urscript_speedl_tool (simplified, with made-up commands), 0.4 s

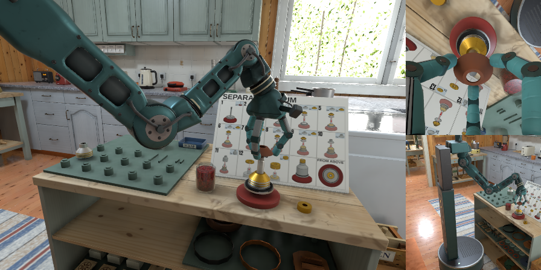R 162 199 556, 0 100 0, -100 0 6, 52, tips 0 -35 152, 30 17 152, -30 17 152. Base. Camera 340, 1 28 96, 100 -3 0

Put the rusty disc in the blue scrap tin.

speedl(in_tool([-0.089, 0.096, -0.067, 0.10, -0.06, -0.35]), a=5)
rq_move(190)
set_thumb([0.000, 0.000, 0.000])
set_index([0.000, 0.000, 0.000])
set_middle([0.000, 0.000, 0.000])
set_base([0.000, 0.000, 0.000])
